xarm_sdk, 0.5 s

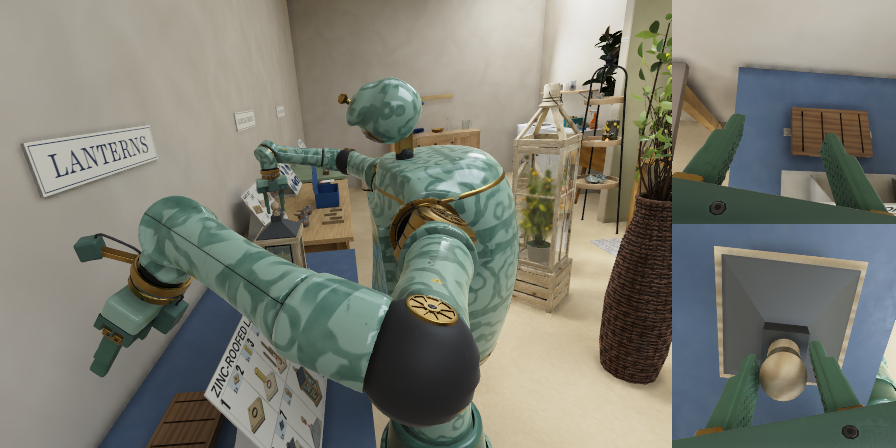R 450 -531 322, 1 1 -100, -95 -31 -1, 42. L 506 357 402, 64 -10 -77, -17 -98 -1, 65. Base. Camera 184 770 689, 4 -94 -33, -99 0 -10
right.set_servo_cartesian([450.0, -531.0, 322.4, -179.3, 0.1, -72.0])
right.set_gripper_position(325)
left.set_servo_cartesian([506.0, 357.3, 401.6, -179.2, -40.0, -10.4])
left.set_gripper_position(505)
base.move(0.0, 0.0, 0.0)

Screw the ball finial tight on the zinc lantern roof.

right.set_servo_cartesian([449.5, -530.4, 323.3, -179.4, -0.5, -7.9])
left.set_servo_cartesian([505.9, 357.2, 401.7, -179.2, -40.1, -10.5])
